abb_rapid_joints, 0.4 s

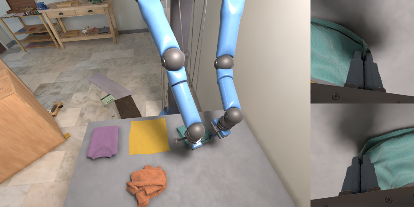R joints -17 53 1 9 -64 -93, 554 -33 875, -20 9 -98, -94 -28 17, 6. L joints -9 20 63 12 -88 -64, 513 99 875, -13 -18 -98, 94 28 -17, 6. Torso joints 836. Base. Camera 926 -215 1643, -68 0 -73, 7 100 -6
T_ROB_R: MoveAbsJ [-17.4,52.7,1.1,9.1,-63.9,-93.0], vmax, fine, tool0;
T_ROB_R: g_MoveTo 6.4;
T_ROB_L: MoveAbsJ [-9.4,19.7,62.7,11.5,-88.0,-64.3], vmax, fine, tool0;
T_ROB_L: g_MoveTo 6.4;
Set_torso [836.4];
Set_base [0.0,0.0,0.0];

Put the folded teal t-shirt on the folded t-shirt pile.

T_ROB_R: MoveAbsJ [-17.4,51.3,3.8,9.0,-65.3,-92.8], vmax, fine, tool0;
T_ROB_R: g_MoveTo 5.9;
T_ROB_L: MoveAbsJ [-9.4,19.7,62.7,11.5,-88.1,-64.3], vmax, fine, tool0;
T_ROB_L: g_MoveTo 6.9;
Set_base [0.1,0.1,0.0];
